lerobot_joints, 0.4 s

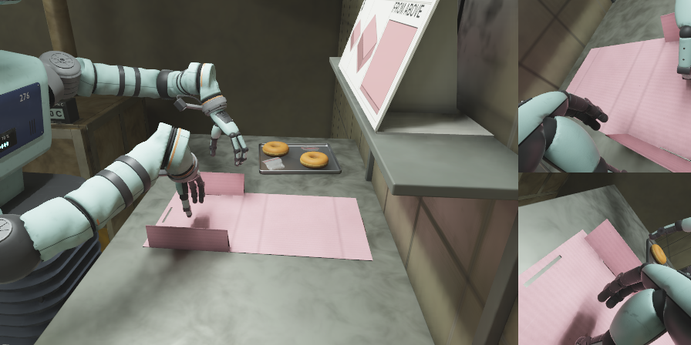R joints 67 40 -48 98 105 -81 -4, 503 -28 899, 8 0 -100, 5 100 0, 45, tips 13 11 104, 18 67 105, 4 70 105. L joints 69 55 -44 105 92 -89 59, 550 132 950, -9 -2 -100, -88 47 7, 67, tips 13 1 105, 18 -80 105, 3 -80 105. Torso joints 205. Base. Camera 717 -739 1327, -8 90 -43, 100 9 0
{"right_j1.pos": 67.2, "right_j2.pos": 40.5, "right_j3.pos": -47.7, "right_j4.pos": 98.0, "right_j5.pos": 105.0, "right_j6.pos": -81.0, "right_j7.pos": -4.3, "right_grip.pos": 56, "right_thumb_x.pos": 13.1, "right_thumb_y.pos": 10.7, "right_thumb_z.pos": 104.3, "right_index_x.pos": 17.5, "right_index_y.pos": 67.1, "right_index_z.pos": 105.2, "right_middle_x.pos": 3.6, "right_middle_y.pos": 69.9, "right_middle_z.pos": 105.3, "left_j1.pos": 68.7, "left_j2.pos": 54.8, "left_j3.pos": -44.5, "left_j4.pos": 105.3, "left_j5.pos": 92.2, "left_j6.pos": -88.9, "left_j7.pos": 58.8, "left_grip.pos": 84, "left_thumb_x.pos": 12.9, "left_thumb_y.pos": 0.5, "left_thumb_z.pos": 105.0, "left_index_x.pos": 17.9, "left_index_y.pos": -79.6, "left_index_z.pos": 105.4, "left_middle_x.pos": 3.0, "left_middle_y.pos": -79.6, "left_middle_z.pos": 105.4, "t1.pos": 205.2, "forward.pos": 0.0, "left.pos": 0.0, "turn_left.pos": 0.0}

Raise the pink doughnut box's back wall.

{"right_j1.pos": 74.9, "right_j2.pos": 33.0, "right_j3.pos": -49.6, "right_j4.pos": 94.8, "right_j5.pos": 96.8, "right_j6.pos": -79.8, "right_j7.pos": -1.5, "right_grip.pos": 42, "right_thumb_x.pos": 13.1, "right_thumb_y.pos": 15.8, "right_thumb_z.pos": 104.4, "right_index_x.pos": 17.5, "right_index_y.pos": 62.1, "right_index_z.pos": 105.2, "right_middle_x.pos": 3.6, "right_middle_y.pos": 62.3, "right_middle_z.pos": 105.5, "left_j1.pos": 61.8, "left_j2.pos": 51.1, "left_j3.pos": -33.6, "left_j4.pos": 81.8, "left_j5.pos": 97.7, "left_j6.pos": -70.8, "left_j7.pos": 44.1, "left_grip.pos": 84, "left_thumb_x.pos": 13.5, "left_thumb_y.pos": 0.8, "left_thumb_z.pos": 105.0, "left_index_x.pos": 17.9, "left_index_y.pos": -78.7, "left_index_z.pos": 104.6, "left_middle_x.pos": 2.9, "left_middle_y.pos": -78.8, "left_middle_z.pos": 105.1, "t1.pos": 205.3, "forward.pos": -0.1, "left.pos": 0.0, "turn_left.pos": 0.0}
